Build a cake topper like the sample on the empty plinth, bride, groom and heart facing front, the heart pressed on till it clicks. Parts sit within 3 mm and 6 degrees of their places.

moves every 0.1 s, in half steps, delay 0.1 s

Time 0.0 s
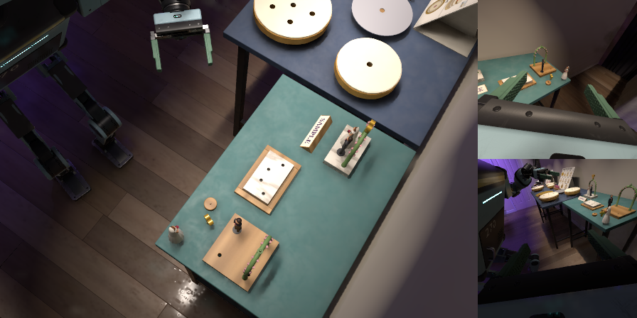C568 R362742317577525559562494422110e264764323 L476728399518525405402500482110e462743523

hold
B503502500
B511506500
B522512500
B533518500
B542522499
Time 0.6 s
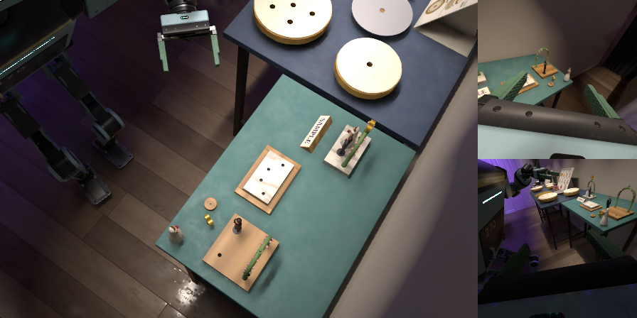C568 R371742314577525559562494422110e274764321 L485728396518525405402501481110e471743520

B549526499
B553529500
B555530500
B555529499
B552528499
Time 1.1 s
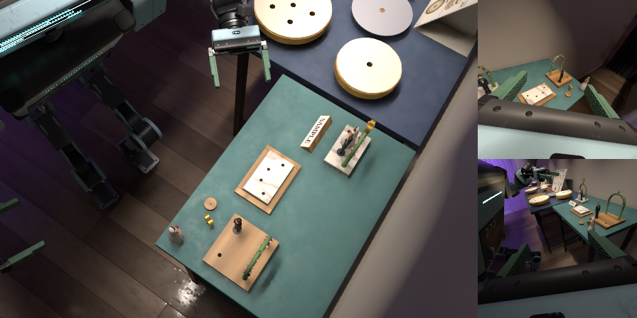C568 R406742304577525559562494421110e305764311 L520728385518525405402500482110e503743510

B547526500
B541522500
B533517499
B523512499
B512507500
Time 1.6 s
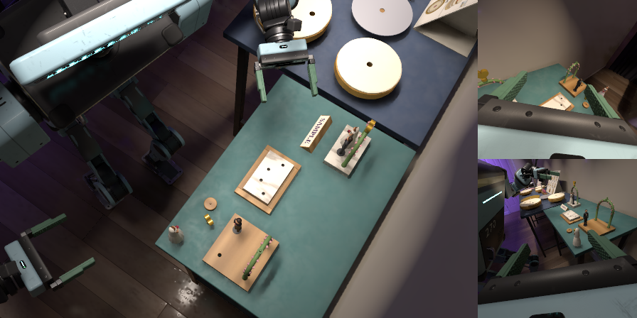C568 R426742297577525559562495421110e327764305 L541728378517525405402500482110e526743503

hold
hold
hold
hold
hold
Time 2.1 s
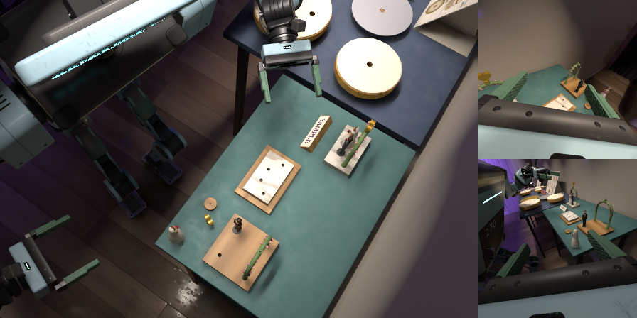C568 R426742298577525559562494421110e328764305 L540728379518525405402500482110e527743503

hold
hold
hold
Le501516494
Le502532485
Le502540480
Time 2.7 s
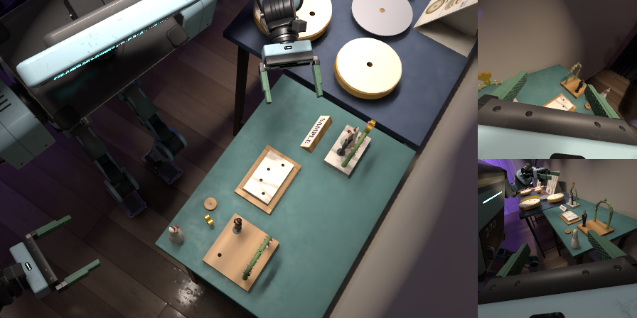C568 R426742298577525559562494421110e328765305 L540728379518525405402500482110e527746501

Le501544476
L499500498e502548473
Le502550468
Le500550465
Le498550463
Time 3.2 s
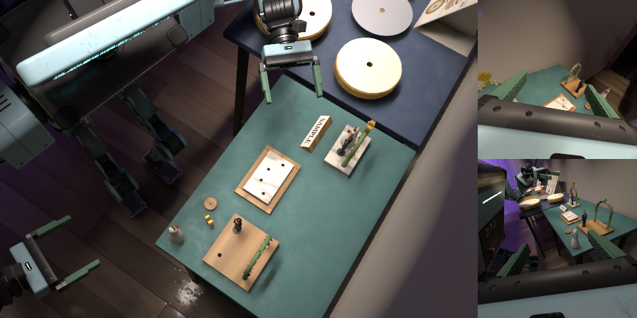C568 R426742298577525559562494421110e328764305 L540728379518525405402500482110e527760493

Le498550459
L495502496502502499500e502538461
L503504501500500500500
L502502503500500500500
hold
hold
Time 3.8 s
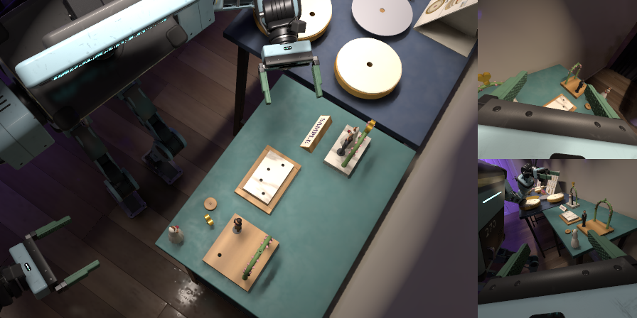C568 R426742297577525559562494421110e328764305 L540728379518526405402501482110e527763491

L501500502
L502500503
Le500486512
Le500478519
Le501478516
hold
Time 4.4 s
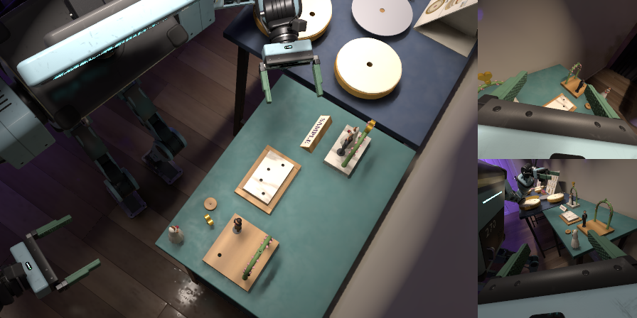C568 R426742298577525559562494421110e328764305 L540728379518525405402501482110e527760494

hold
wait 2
L500500500
L509498499500498500500
L532492499499494498500e506486506
L559486501497490495500e507472512
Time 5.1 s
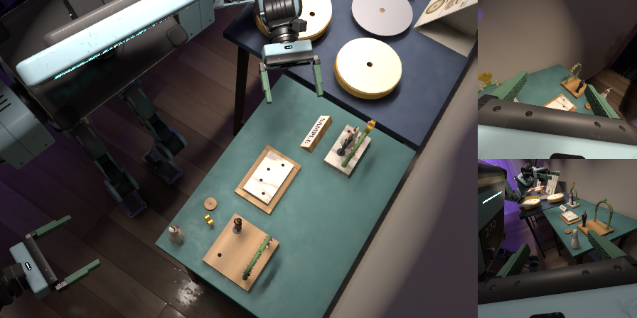C568 R426742298577525559562494421110e328764305 L542728379519525405402501480110e528758494

L588478505496486493500e509458518
L611470512495482491500e509450515
L626464518494478487500e511442514
L634458527494476483500e509438515
L634450535493474481500e509438511
